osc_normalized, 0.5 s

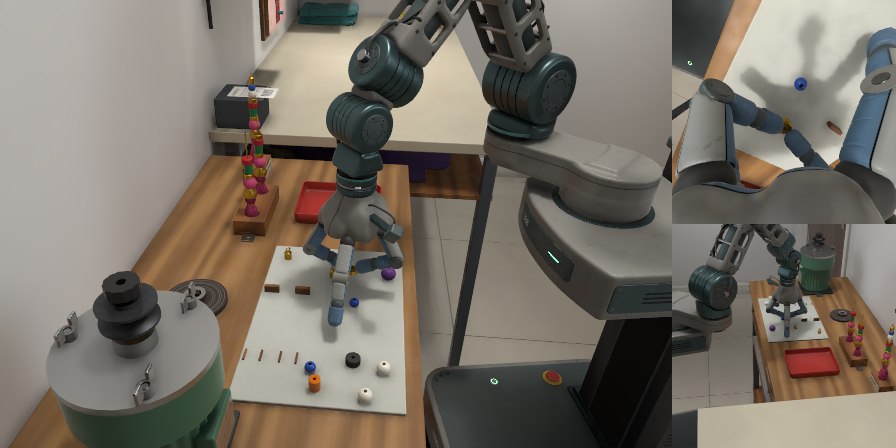R 479 45 30, 1 2 -100, 95 -32 0, 9, tips 0 -14 127, 115 0 145, 0 14 127, -114 0 146. Base. Camera 571 719 555, -8 -84 -53, -100 9 1

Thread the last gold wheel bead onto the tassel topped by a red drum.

[0.283, -0.350, 0.432, -0.002, 0.008, 0.491, 1.00, 0.000, 0.000, 0.000, -0.034, 0.000, 0.021, 0.000, -0.007, -0.001, 0.049, 0.000, 0.033, 0.000, 0.000, 0.000]
